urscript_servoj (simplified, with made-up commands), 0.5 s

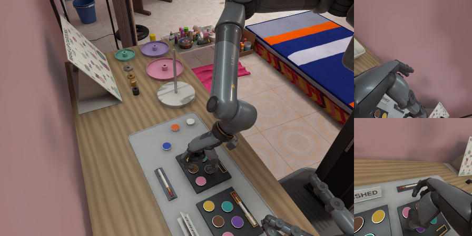R joints 77 52 -95 90 -129 59 -55, 607 -132 864, 14 29 -95, 70 -70 -11, 18, tips 17 24 108, 26 73 109, 6 44 75, -13 41 67. L joints 5 35 -6 101 -75 33 -148, 584 138 1108, 18 -98 7, -97 -17 16, 96, tips 17 13 122, 29 -106 123, 6 -107 125, -18 -107 121. Torso joints 698. Camera 850 243 1544, -29 -64 -71, -89 46 -4
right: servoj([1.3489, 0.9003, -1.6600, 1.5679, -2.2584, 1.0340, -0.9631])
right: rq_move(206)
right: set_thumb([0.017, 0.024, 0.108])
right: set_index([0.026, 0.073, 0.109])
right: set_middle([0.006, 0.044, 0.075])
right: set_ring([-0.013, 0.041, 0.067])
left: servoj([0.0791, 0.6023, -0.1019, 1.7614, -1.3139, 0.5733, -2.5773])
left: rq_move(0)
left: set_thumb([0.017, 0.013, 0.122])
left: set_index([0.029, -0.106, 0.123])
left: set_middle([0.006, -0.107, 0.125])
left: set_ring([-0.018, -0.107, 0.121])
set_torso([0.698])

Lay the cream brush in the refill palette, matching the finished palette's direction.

right: servoj([1.3643, 0.8617, -1.6759, 1.4222, -2.1961, 0.9891, -1.1865])
right: rq_move(222)
right: set_thumb([0.017, 0.027, 0.108])
right: set_index([0.026, 0.062, 0.109])
right: set_ring([-0.013, 0.040, 0.067])
